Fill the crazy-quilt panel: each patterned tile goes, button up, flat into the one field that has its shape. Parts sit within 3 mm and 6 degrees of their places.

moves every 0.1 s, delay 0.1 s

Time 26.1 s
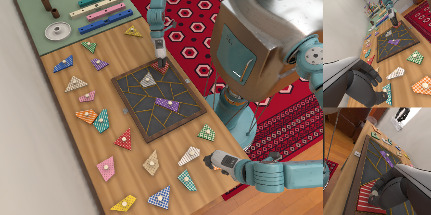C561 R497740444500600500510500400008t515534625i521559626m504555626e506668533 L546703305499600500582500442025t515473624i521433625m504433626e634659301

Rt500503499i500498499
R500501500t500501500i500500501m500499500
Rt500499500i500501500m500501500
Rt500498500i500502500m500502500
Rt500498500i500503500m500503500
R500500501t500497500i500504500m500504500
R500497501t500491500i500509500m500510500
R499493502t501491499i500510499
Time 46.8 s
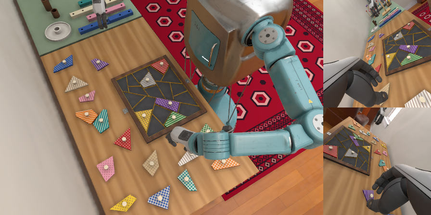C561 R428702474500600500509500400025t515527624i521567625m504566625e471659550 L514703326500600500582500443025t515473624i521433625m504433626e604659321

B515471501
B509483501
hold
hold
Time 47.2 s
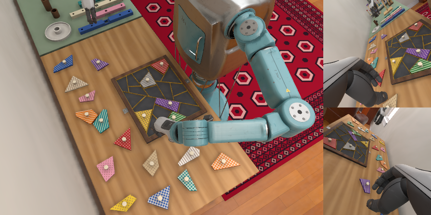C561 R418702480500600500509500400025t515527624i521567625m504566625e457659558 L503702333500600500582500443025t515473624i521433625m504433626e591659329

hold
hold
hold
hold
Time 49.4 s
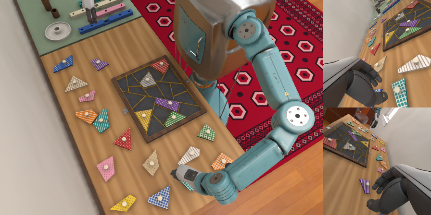C561 R418702480500600500509500400025t515527624i521567625m504566625e458659558 L521725301500600500587500450025t515473624i521433625m504433626e593663330

L506529510
L506535510
L504531507t500497500i500502500m500503500
L502523504t500494500i500504500m500506500
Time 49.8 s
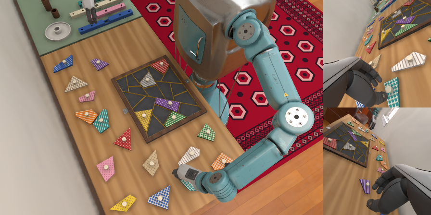C561 R418702480500600500509500400025t515527624i521567625m504566625e458659558 L523735304500600500587500450025t515473624i521433625m504433626e594664330

L501514502i500504500
L500507500t500495500i500504500m500506500
Lt500496500i500504500m500506500
Lt500496500i500504500m500506500
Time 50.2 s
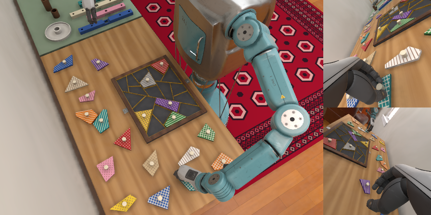C561 R418702480500600500509500400025t515527624i521567625m504566625e458659558 L523742305500600500587500450014t515468624i521437625m504439626e593667331

Lt500496500i500505500m500506499
Lt500499500i500501500m500501499
Lt500496498i500502499m500501499
hold
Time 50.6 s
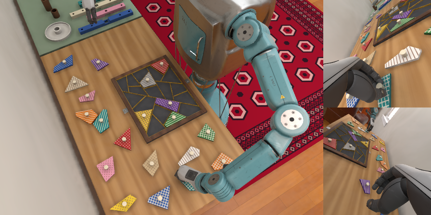C561 R418702480500600500509500400025t515527624i521567625m504566625e458659558 L523742305500600500587500450008t515466625i521441626m504445626e593667331

L500496500t500494498i500503499m500502499
L500490500t500495499
L498482502
L496475507
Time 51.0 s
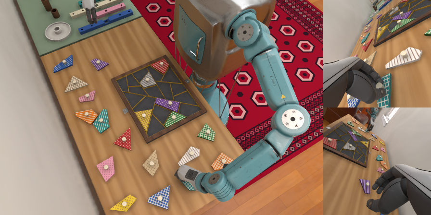C561 R418702480500600500509500400025t515527624i521567625m504566625e458659558 L523739305500600500587500450007t515465624i521440625m504444625e594665331

L489473518500501500500
L479477533500502500500
L471485547500503500500
L466493555501503500500e490502497
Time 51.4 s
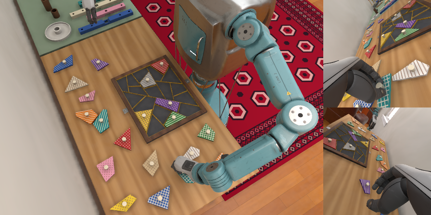C561 R418702480500600500509500400025t515527624i521567625m504566625e458659558 L517729314500600500586500449007t515465624i521440625m504444625e596662331

L463498558501504500500e482507496
L463500559500504500500
L464501559500503500500
L464500559501503501500
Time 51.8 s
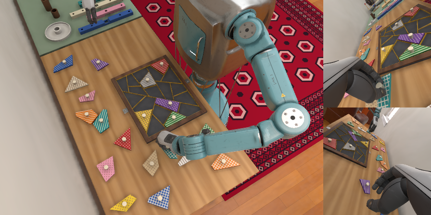C561 R418702480500600500509500400025t515527624i521567625m504566625e458659558 L503728335501600500583499445007t515464624i521440625m504444625e590665329

L463500559501503501500
L463500559500503500500
L463500559500503500500
L463499559500504500500e449516509
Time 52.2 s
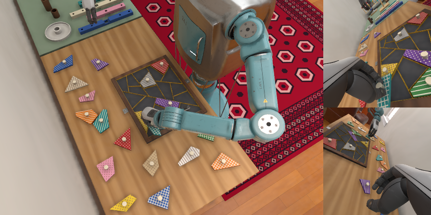C561 R418702480500600500509500400025t515527624i521567625m504566625e458659558 L488729360500600500581500441007t515464624i521440625m504444625e575673329

L464499559501504500500i499504499m500502500e447514513
L464499558500503501500e446514518
L464500558500503501500e446514524
L464500559500503500500e446512529
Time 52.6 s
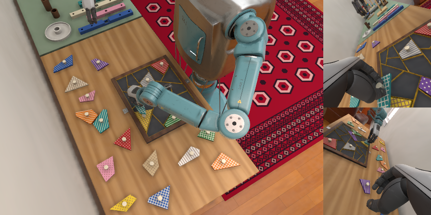C561 R418702480500600500509500400025t515527624i521567625m504566625e458659558 L470728387500600500577500437007t515465624i521440625m504445626e547681337

L464501558500503500500e448509533
L465503556500504501500
L471507547500503501500
L480515533
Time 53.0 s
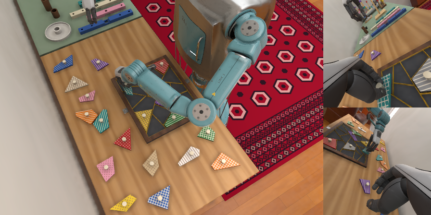C561 R418702480500600500509500400025t515527624i521567625m504566625e458659558 L456729408500600500574499433007t515465624i521441625m504445626e530684348

L489519518501501501500
L496518506
L499512501
L500505500500500500500
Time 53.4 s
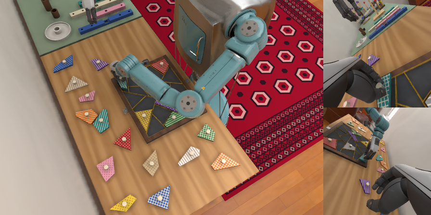C561 R418702480500600500509500400025t515527624i521567625m504566625e458659558 L451735417500600500573500432007t515465624i521441625m504445626e524687356

L500501500
hold
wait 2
L500502499500499500500
L501505498500498500500
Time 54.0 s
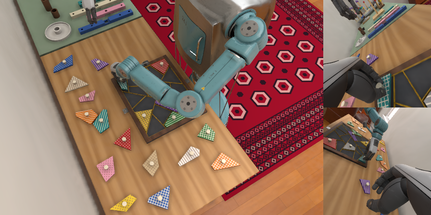C561 R418702480500600500509500400025t515527624i521567625m504566625e458659558 L451737417500600500573500432007t515465624i521441625m504445626e524688356

L501508498
L500509499
L500506500
hold
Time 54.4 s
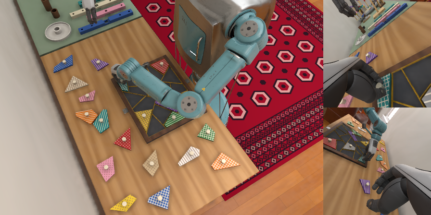C561 R418702480500600500509500400025t515527624i521567625m504566625e458659558 L451740417500600500574500433007t515465624i521441625m504445626e525689356

hold
Lt500498500i500502500m500501500
L500500500t501500500i500501500m500501500
Lt500501500i500499500m500499500
L500500500t500502500i500498500m500498500
Lt500502500i500497500m500497500
L500499500t500503500i500497500m500496500
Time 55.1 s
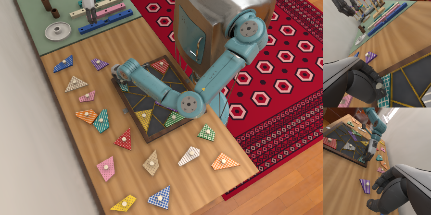C561 R418702480500600500509500400025t515527624i521567625m504566625e458659558 L451740417500600500574500433011t515467625i521439626m504443626e525689356

L500496500t500508500i500492500m500488500
L500492498500499500500t500506500i500494500m500490500
L499486489500495500500i500497500m500493500
L499481478500490500500t500501500
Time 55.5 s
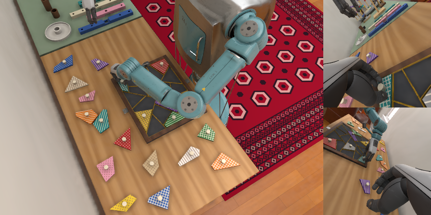C561 R418702480500600500509500400025t515527624i521567625m504566625e458659558 L451737415500600500576500435026t515473625i521432626m504433626e526688355

L498478460500483500500
L497480444500476500500
L497484435500471500500m500501500e523488474
L497487432500470500500
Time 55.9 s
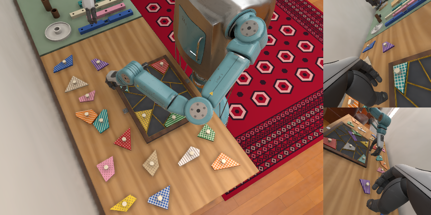C561 R418702480500600500509500400025t515527624i521567625m504566625e458659558 L450729398500600500590500457026t515474625i521433626m504433626e531685348

L497490431500470500500
L497493431500470499500
L497496431499469500500
L497499431499469500500
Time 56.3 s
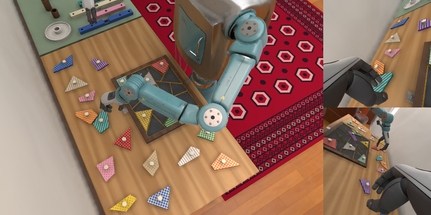C561 R418702480500600500509500400025t515527624i521567625m504566625e458659558 L449725365500600500600500505025t515474625i521433626m504433626e541681339

L497501432499470500500
L497500432500470500500
L497500432500470500500e497492498
L497500432499470500500
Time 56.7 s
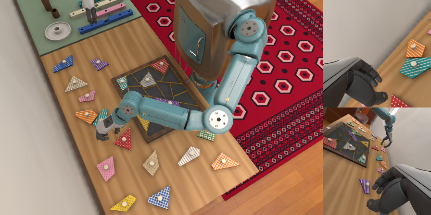C561 R418702480500600500509500400025t515527624i521567625m504566625e458659558 L449725340500600501590500543025t515474625i521433626m504434626e543681338

L496500436499472500500
L497500445499475500500
L498500462499483500500
L498499479499491500500
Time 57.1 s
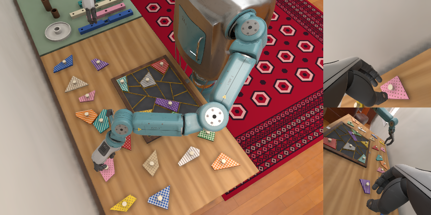C561 R418702480500600500509500400025t515527624i521567625m504566625e458659558 L448725315500600501568499574025t515474625i521433626m504434626e539678339

L499500492499496500500
hold
hold
hold
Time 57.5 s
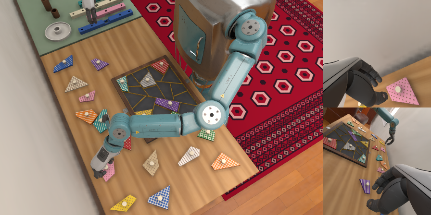C561 R418702480500600500509500400025t515527624i521567625m504566625e458659558 L448725312500600500563500577025t515474625i521433626m504434626e536677340

L495515505
L490529509
L491536509
L494532505t500496500i500504500m500504500
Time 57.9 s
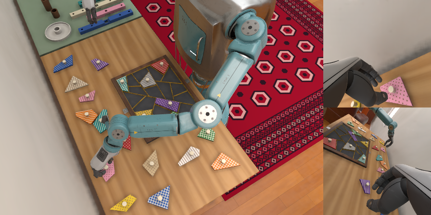C561 R418702480500600500509500400025t515527624i521567625m504566625e458659558 L445735314500600500564500577025t515474625i521433626m504434626e533681344

L498524503t500494500i500506500m500506500
L499514501i500506500m500506500
L500506500t500495500i500506500m500506500
Lt500495500i500506500m500506500
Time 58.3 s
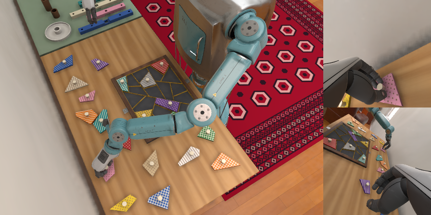C561 R418702480500600500509500400025t515527624i521567625m504566625e458659558 L444742315500600500564500577014t515468625i521439626m504439626e532683346

Lt500495500i500506500m500506500
Lt500500499i500501499m500506499
Lt500497499i500504499m500501499
Lt501493498i500506498m500501499
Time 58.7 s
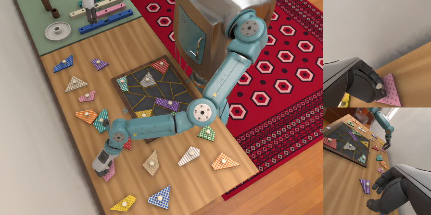C561 R418702480500600500509500400025t515527624i521567625m504566625e458659558 L444742315500600500564500577009t515467625i521442626m504446626e532683346

Lm500499500
L500496500t501494499
L499490500m500501500
L501481501500502500500
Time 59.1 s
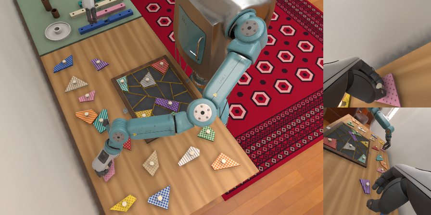C561 R418702480500600500509500400025t515527624i521567625m504566625e458659558 L444741315500600500564500577007t515466625i521442626m504445625e532683346

L504474504500506500500e511489486
L511473512500515500500
L520478523501528500500
L529486532501540500500
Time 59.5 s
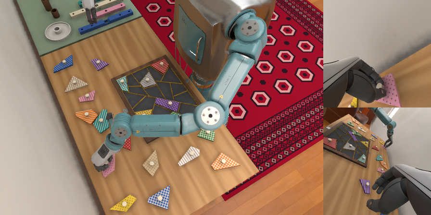C561 R418702480500600500509500400025t515527624i521567625m504566625e458659558 L447731318500600499575500567007t515466625i521442626m504446626e537680341

L534493538501547500500
L536499540500550500500
L536500541501550500500
L536500541501550500500
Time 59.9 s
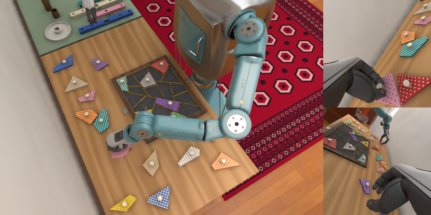C561 R418702480500600500509500400025t515527624i521567625m504566625e458659558 L461728334500600499600500507007t515466625i521442626m504446625e555679333

L536500541501551500500
L536501541501551499500e509495497
L535500541501551499500e502498499
L535500540501551500500
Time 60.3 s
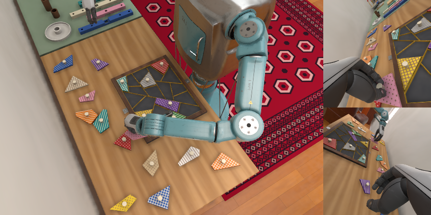C561 R418702480500600500509500400025t515527624i521567625m504566625e458659558 L478728353500600499574499433007t515466625i522442626m504446625e564676331

L535500541501551500500
L535501541501550499500
L534503540500549499500
L528508533500541500500
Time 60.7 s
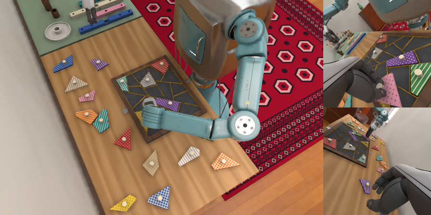C561 R418702480500600500509500400025t515527624i521567625m504566625e458659558 L490729368500600499520500402007t515466625i522442626m504446625e562678332

L520515523501529499500
L512519513501517499500
L505518506e496505503
L501512501
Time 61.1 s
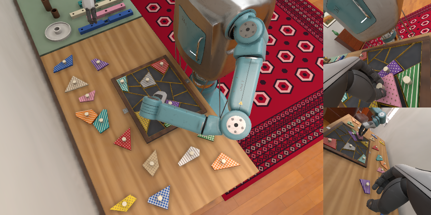C561 R418702480500600500509500400025t515527624i521567625m504566625e458659558 L498735377500600500483500401007t515466625i522442626m504446625e557682334

L500506500
hold
hold
hold
L499502500500499500500
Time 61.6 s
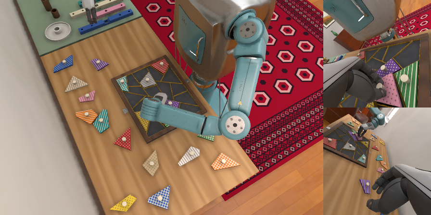C561 R418702480500600500509500400025t515527624i521567625m504566625e458659558 L498737377500600500483500401007t515466625i522442626m504446625e557683334

L499504500500498500500
L499508500500498500500
L500509500
L500507501
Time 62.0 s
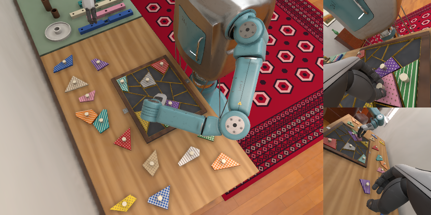C561 R418702480500600500509500400025t515527624i521567625m504566625e458659558 L497740377500600500486500401007t515466625i521442626m504446625e557684335

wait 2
L500501500t501496499i499503499
Lt500499500i500501500
Lt500501500i500499500m500499500
Lt500502500i500499500m500498500
L500501500t500502500i500498500m500497500
L500500500t500503500i500497500m500497500
L500497500t500506500i500493500m500493500
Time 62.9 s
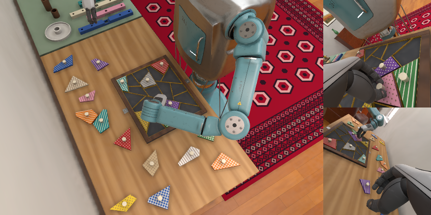C561 R418702480500600500509500400025t515527624i521567625m504566625e458659558 L497740377500600500486500401011t515468625i521441626m504444625e557684335

L500493498500499500500t500509499i500489499m500490500
L498486492500493500500t500505499i500493499
L497480482500486500500t500501500i500497500
L495478467500475500500i500501500
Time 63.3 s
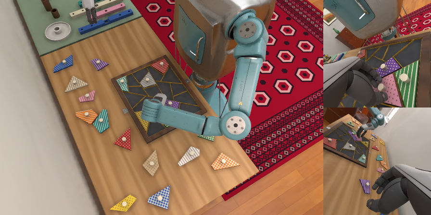C561 R418702480500600500509500400025t515527624i521567625m504566625e458659558 L497736375500600500492500400027t515475624i521432625m504434625e560681333

L493479455500466500500
L492484447500460500500
L492487445500458500500
L492490444500458500500e527483495
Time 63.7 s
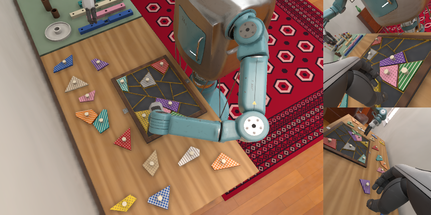C561 R418702480500600500509500400025t515527624i521567625m504566625e458659558 L494728356500600500541500409026t515474625i521433625m504433625e573675330

L491492444500458500500e522484496
L491496444500458500500
L491499445499458500500
L492500448499461500500
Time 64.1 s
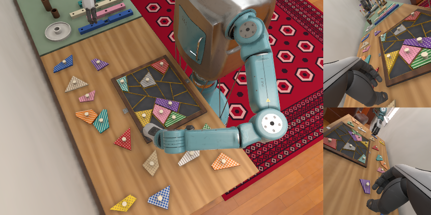C561 R418702480500600500509500400025t515527624i521567625m504566625e458659558 L491725332501600501586500448026t515474625i521433625m504433625e580670329

L493500455499465501500
L495500469499476501500
L497501483499487500500
L499501493500495500500
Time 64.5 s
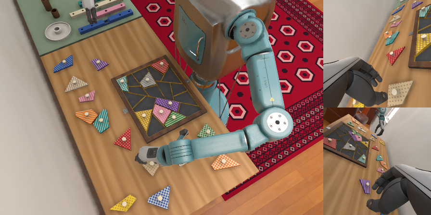C561 R418702480500600500509500400025t515527624i521567625m504566625e458659558 L489725317500600500599500487026t515474625i521433625m504433625e581669329

hold
L500500500
hold
hold
L501515507
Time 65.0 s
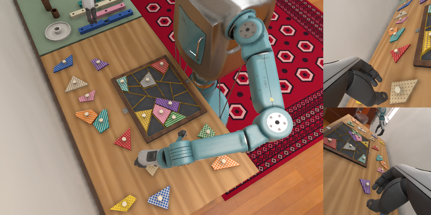C561 R418702480500600500509500400025t515527624i521567625m504566625e458659558 L489725315500600500600500491026t515474625i521433625m504433625e581669329

L501530512
L501536512
L501532508t500496500i500502500m500503500
L501523504t500493500i500505500m500505500
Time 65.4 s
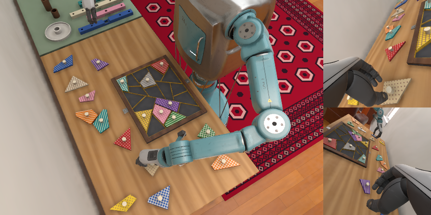C561 R418702480500600500509500400025t515527624i521567625m504566625e458659558 L489736319500600500600500491026t515474625i521433625m504433625e581673330

L500514501m500505500
L500506500t500494500i500505500m500506500
Lt500494500i500505500m500506500
Lt500494500i500505500m500506500
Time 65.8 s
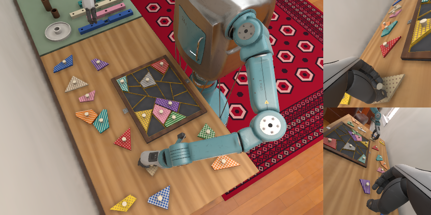C561 R418702480500600500509500400025t515527624i521567625m504566625e458659558 L489742319500600500600500491014t515467625i521438625m504439626e580675330

Lt500498500i500501500m500506500
Lm501506499
Lt501494498i499504499m501501499
Lt501492498i499505499
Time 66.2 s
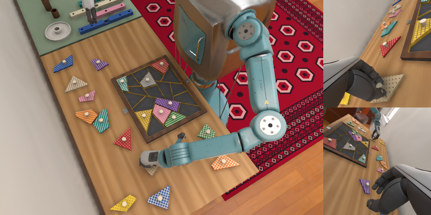C561 R418702480500600500509500400025t515527624i521567625m504566625e458659558 L489742319500600500600500491008t515465625i522439626m504446626e580675330

L500497499i499506499
L500490499i500505498
L500482503499501500500
L500474507499504500500
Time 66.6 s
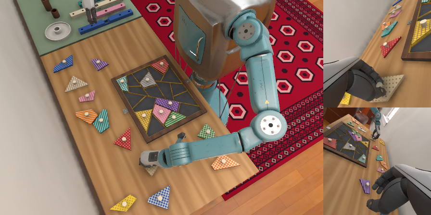C561 R418702480500600500509500400025t515527624i521567625m504566625e458659558 L489740319500600500600500491007t515463625i521440626m504444625e581674330

L500473520500513500500e501488497
L500477538501525500500
L500486552500535499500
L500494561500541499500
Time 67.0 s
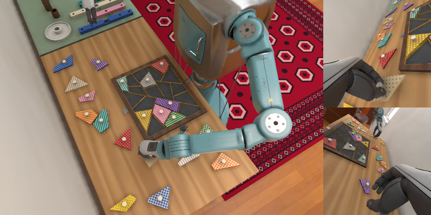C561 R418702480500600500509500400025t515527624i521567625m504566625e458659558 L489730328500600500596500473006t515463625i522440626m504444625e581670329

L500499565501543500500
L500500567501544500500
L500500567501544500500
L500500567500544500500e457512508
